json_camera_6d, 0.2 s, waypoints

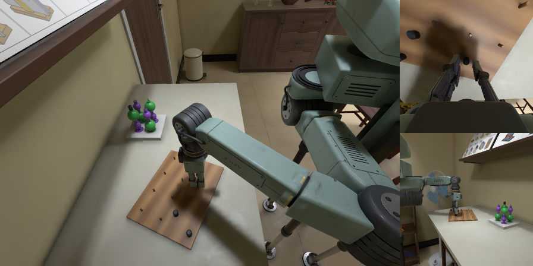R -5 144 597, 5 69 72, 11 -72 68, 27. Base. Camera 583, -4 -69 -72
{"arm": {"position": [-0.005, 0.144, 0.597], "rotation": [-0.993, -0.049, 0.110, 0.111, -0.724, 0.681], "gripper": 0.027}, "base": [0.000, 0.000, 0.000]}

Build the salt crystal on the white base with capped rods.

{"arm": {"position": [-0.005, 0.159, 0.612], "rotation": [-0.992, -0.057, 0.110, 0.117, -0.721, 0.683], "gripper": 0.027}, "base": [0.000, 0.000, 0.000]}
